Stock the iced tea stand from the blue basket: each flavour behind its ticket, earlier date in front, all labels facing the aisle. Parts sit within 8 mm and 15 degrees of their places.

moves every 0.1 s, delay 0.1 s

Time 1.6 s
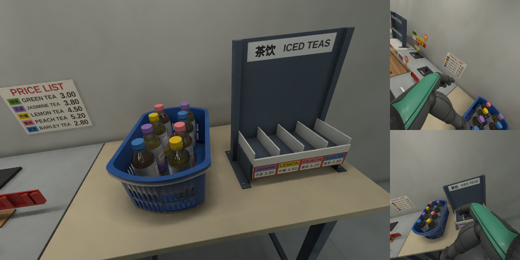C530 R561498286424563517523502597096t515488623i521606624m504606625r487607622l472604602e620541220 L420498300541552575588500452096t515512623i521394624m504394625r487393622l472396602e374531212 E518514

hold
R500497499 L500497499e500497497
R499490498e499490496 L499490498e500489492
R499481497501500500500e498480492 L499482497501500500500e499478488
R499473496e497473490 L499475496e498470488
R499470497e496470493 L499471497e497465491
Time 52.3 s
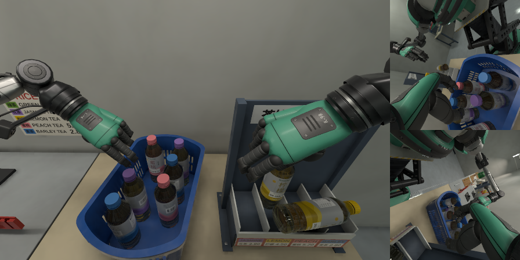C535 R531557303490592537404500473045t515517624i524577625m507577625r490540566l478540559e622544251 L455575326523592530420500560046t515484624i524423625m506423625r490459566l479461559e381536260 E500528

L500521500
L500511500
hold
L500500500
hold
L500501499t500499500i500501500m500501500
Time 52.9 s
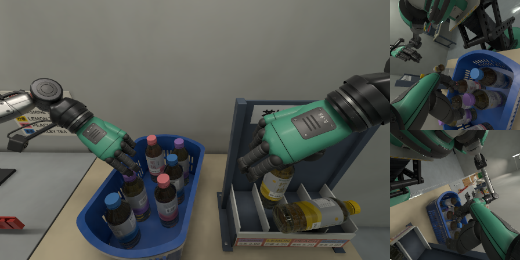C535 R531557303490592537404500473045t515517624i524577625m507577625r490540566l478540559e622544251 L455582327524592531422499562046t515484624i524423625m506423625r490459566l479461559e381539260 E500528

L500509500
L501518500
L501522501t500499500i500501500m500501500
L501520501t500497500i500503500m500503500
L500515500t500491500i500508500m500508500
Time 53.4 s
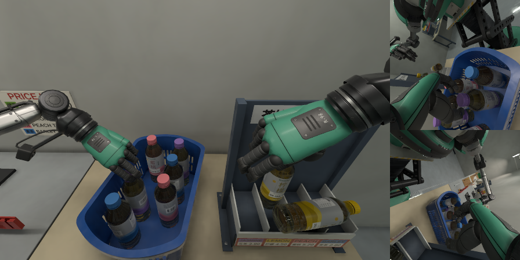C535 R531557303490592537404500473045t515517624i524577625m507577625r490540566l478540559e622544251 L455590327524592531422500562043t515483624i523424625m506424625r490459566l479461559e382541260 E500528

L500510500t500488500i500512500m500512500
Lt500495500i500505500m500505500
Lt501492498i500502499m500502499r500500499l500500499
L500500499t504475491i499508496m499507495r500500497l500500498
Lt506461482i498517493m499516492l501500497
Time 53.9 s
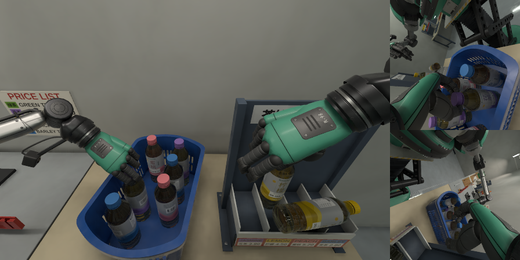C535 R531557303490592537404500473045t515517624i524577625m507577625r490540566l478540559e622544251 L455593327524592531422500562028t514475624i524432625m506432625r490459565l478461559e382543260 E500528

Lt505462482i497520493m499517492r500500497
Lt505462482i497524492m499521491r500500497l501499498
Ll501500498
Li497525492r500500497l500500498
L500499500t505461481l500500498
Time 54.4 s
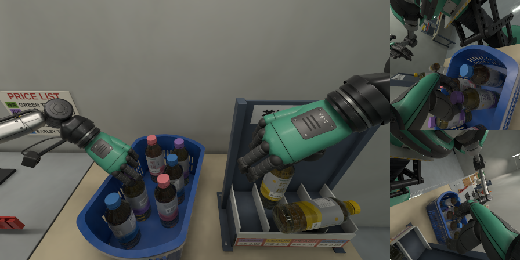C535 R531557303490592537404500473045t515517624i524577625m507577625r490540566l478540559e622544251 L455593327524592531422499562024t515471623i524432625m504434624r490459561l479460555e382543260 E500528

L500496500i496523492m501519492r500499497l500500498
L500492500e500494501
L501482500t505463482m501518492r500499498l500499498
L500471499
L500457499t504464483i498522492r499499498
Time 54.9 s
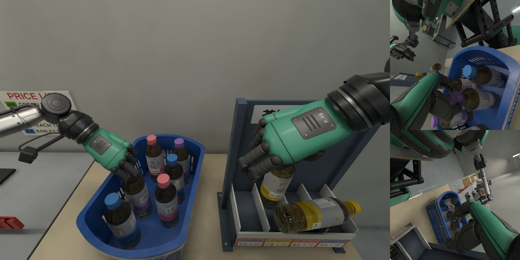C535 R531557303490592537404500473045t515517624i524577625m507577625r490540566l478540559e622544251 L455589327524592531422500562024t515472624i523432625m505434625r490459557l479460552e382541260 E500528

L501447498
L503440496500498500500t503465484m501517492r499499499l500499499
L505436493500494500500r500499499e499481498
L509435489500488500500t503465485i497521493e497479494
R499499501500501500500 L512436484500483500500t503466485m500517493e497481493
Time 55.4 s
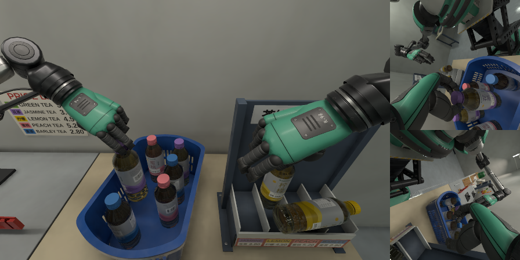C535 R531557303490592537404500473045t515517624i524577625m507577625r490540566l478540559e622544251 L456561325522592533418499558024t515472624i524432625m506434625r490457556l478458551e382535260 E500528

R492499509500504500500 L516439478500478499500e496481490
R483498521501509500500 L519439475500473499500e496480489
R473498536501514500500 L520441472500469499500t502467486i497520493m500516493e500476491
R465497547501519500500 L522442470499467499500e503474496
R460497553501521500500 L523443469499466499500e509468501
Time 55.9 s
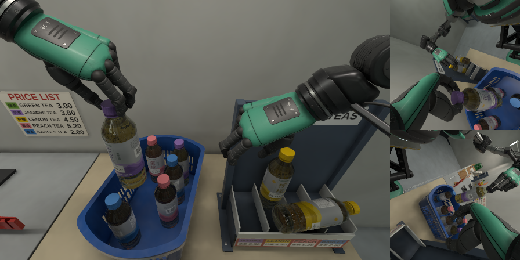C535 R523557314495592538401500487045t515517624i524577625m507577625r490540566l478540559e617546261 L464531314505592539401499516024t515472624i525432625m506433625r490457556l478458551e380524256 E500528

R458495554502522500500 L524442470500466499500e515461505
R459496554502522500500 L524443470500466500500t503468487i496519494m499516493e522455507
R460494553502522501500 L523442470500467499500e528450505
R459495554502522501500 L520449473500471499500e530453502
R460496553503522500500 L517457478500475499500t504469487m499515493e529458498
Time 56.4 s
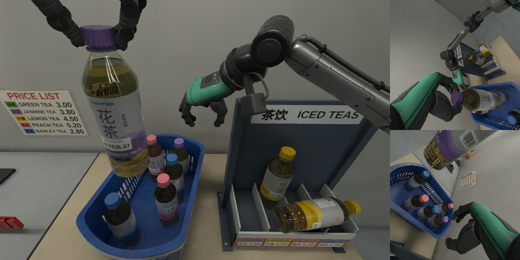C535 R502555341510592538403500525045t515517624i524577625m507577625r490540566l478540559e594544285 L475502299483592536409500458024t514472624i524433625m506433625r490457556l478458551e389503258 E500528

R464500546503523499500 L512469484500481500500
R471504536502526500500 L509477488500487500500
R481510524502529500500 L505487493500493500500
R489514516502532499500
R494517510502533499500
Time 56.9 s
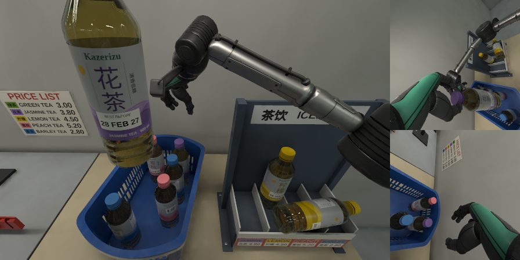C535 R488557359527591531424501565045t515517624i524577625m507577625r490540566l478540559e569538295 L480490293475592530423500436024t514472624i524433625m506434625r490457556l478458551e400488257 E500528

R495518508501534499500
R495518508501534499500
R495517508501533499500
R496519507501531499500e460495498
R496522505500528499500e462491496
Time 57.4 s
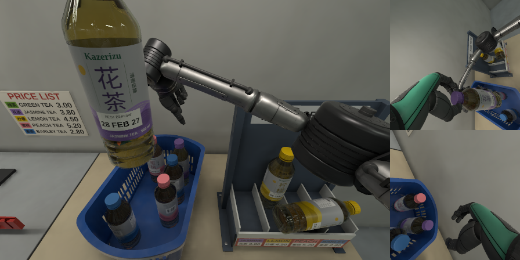C535 R486566363541591511473500596045t515517624i524577625m507577625r490540566l478540559e551537296 L480490293475592530423500436024t514472624i524433625m506434625r490457556l478458551e400488257 E500528

R497526504500522499500e470492495
R498529503500514499500e478500496
R500527502500507500500
R501521500
R501512499
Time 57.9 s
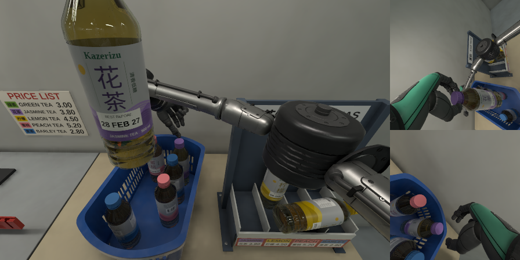C535 R485580364543590499502500600045t515517624i524577625m507577625r490540566l478540559e538536294 L480490293475592530423500436024t514472624i524433625m506434625r490457556l478458551e401488257 E500528

hold
hold
hold
R500510499500501500500t500501500i500499500m500499500
R500520498500502500500i500498500m500498500
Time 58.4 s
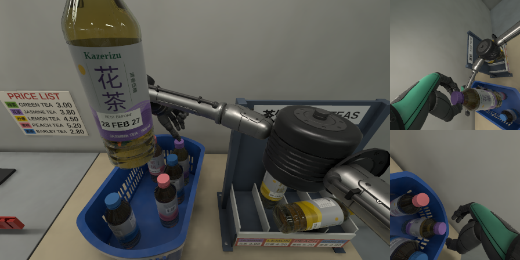C535 R485582364543590499501500600045t515517624i524577625m507577625r490540566l478540559e538538294 L480490293475592530423500437024t514472624i524433625m506434625r490457556l478458551e400488257 E500528

R500524498500503500500t500505500
R500521498t500502500i500498500m500498500
R500515498t500507500i500493500m500493500
R500509499t500511500i500488500m500488500
R500504500t500506500i500494500m500494500
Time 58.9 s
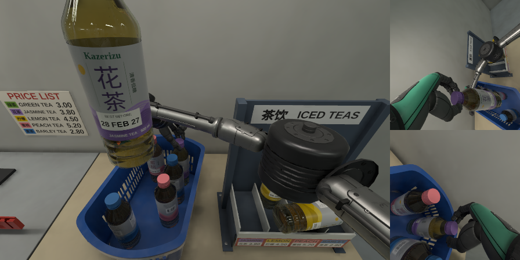C535 R485592363543590498504500600035t515522625i524572625m507572625r490540566l478540559e537543294 L480490293475592530423500436024t514472624i524433625m506434625r490457556l478458551e400488257 E500528

Rt501515496i499494498m499494497r500500498l501500499
Rt504531488i498487495m499489494r500500497l501500498
Rt506543479i497479492m499482491
Rt506539480r500500497l501500497
Rt504533486i498479494m499484494r500500497 Lt503468487i497520493
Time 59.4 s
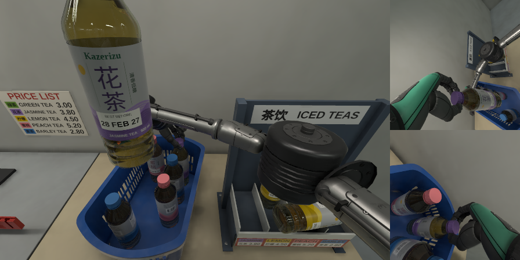C535 R485593363543590498504500600023t515530623i524570625m506566624r490540563l479540557e536544294 L480490293475592530423500437024t514472624i524433625m506434625r490457556l478458551e400488257 E500528

Rt503527490i498481495m500487496l500500498
Rr500500497l500500498
Ri497482495m500488495l500500498 L499499499
R500497500t504527489i497483495m499489495r500501497l500501498 L495503498
R500492500t504526491i498485496m499490496l500501498 L488508496
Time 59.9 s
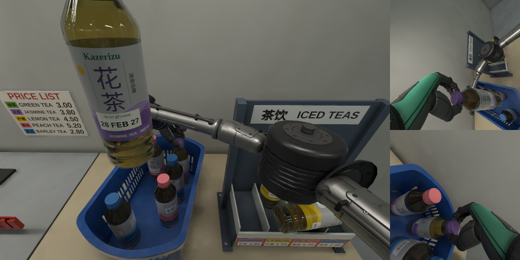C535 R485593363543590498504500600023t514528624i524568625m506565624r490540559l479540554e536544294 L480490292475592531423500437024t514472624i524433625m506434625r490457556l478458551e400488257 E500528

R500482500t504525491m500491496r500501498l500501498 L481515493
R500470499t503528489i498482494m500489495r500501498 L475519489
R499456498t503531487i497480493m500488494l500501499e499477501 L472521487
R499447498t504534485i496479493m500487494r499501499l500501499e498471500 L473521488
R500438499r499501499e496463498 L478517490
